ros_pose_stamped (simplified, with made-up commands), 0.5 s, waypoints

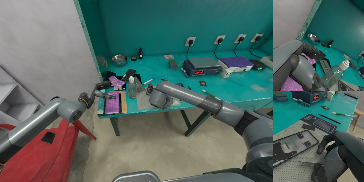R 538 -226 23, 36 11 -93, 19 -98 -4, 11, tips 17 27 108, 26 66 109, 6 44 74, -13 40 67. L 552 84 164, 28 -89 -37, -95 -30 0, 96, tips 16 11 122, 29 -105 124, 6 -105 124, -18 -105 121. Camera 128 -9 618, 66 -8 -75, -12 -99 0
right_pose: {position: {x: 0.5384, y: -0.2259, z: 0.0227}, orientation: {x: -0.977, y: -0.088, z: -0.189, w: 0.039}}
right_gripper: {position: 0.0114}
right_thumb: {thumb_x: 0.0175, thumb_y: 0.0268, thumb_z: 0.1076}
right_index: {index_x: 0.0257, index_y: 0.0658, index_z: 0.1090}
right_middle: {middle_x: 0.0056, middle_y: 0.0436, middle_z: 0.0745}
right_ring: {ring_x: -0.0131, ring_y: 0.0404, ring_z: 0.0665}
left_pose: {position: {x: 0.5521, y: 0.0843, z: 0.1640}, orientation: {x: 0.667, y: -0.490, z: 0.452, w: 0.332}}
left_gripper: {position: 0.0960}
left_thumb: {thumb_x: 0.0164, thumb_y: 0.0113, thumb_z: 0.1223}
left_index: {index_x: 0.0289, index_y: -0.1047, index_z: 0.1240}
left_middle: {middle_x: 0.0056, middle_y: -0.1045, middle_z: 0.1242}
left_ring: {ring_x: -0.0178, ring_y: -0.1052, ring_z: 0.1211}

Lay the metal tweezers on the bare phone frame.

right_pose: {position: {x: 0.5365, y: -0.2257, z: 0.0185}, orientation: {x: -0.977, y: -0.088, z: -0.189, w: 0.039}}
right_gripper: {position: 0.0120}
right_thumb: {thumb_x: 0.0173, thumb_y: 0.0259, thumb_z: 0.1078}
right_index: {index_x: 0.0261, index_y: 0.0661, index_z: 0.1093}
right_middle: {middle_x: 0.0056, middle_y: 0.0435, middle_z: 0.0743}
right_ring: {ring_x: -0.0130, ring_y: 0.0404, ring_z: 0.0664}
left_pose: {position: {x: 0.5523, y: 0.0844, z: 0.1637}, orientation: {x: 0.669, y: -0.488, z: 0.452, w: 0.331}}
left_thumb: {thumb_x: 0.0166, thumb_y: 0.0106, thumb_z: 0.1223}
left_index: {index_x: 0.0284, index_y: -0.1040, index_z: 0.1239}
left_middle: {middle_x: 0.0056, middle_y: -0.1044, middle_z: 0.1241}
left_ring: {ring_x: -0.0181, ring_y: -0.1045, ring_z: 0.1211}
